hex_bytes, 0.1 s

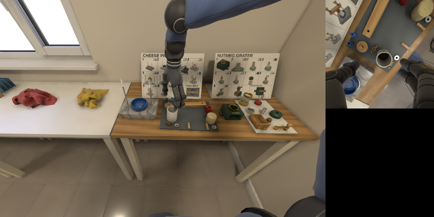R 44 387 498, 0 100 1, 47 1 -88, 106, tips 0 -65 177, 15 63 178, -15 63 178. Base. Head -6 42. Camera 1349, 0 68 74, 100 0 0

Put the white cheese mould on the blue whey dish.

80B8338308008008004CB800800800800800800800800800800800800800800
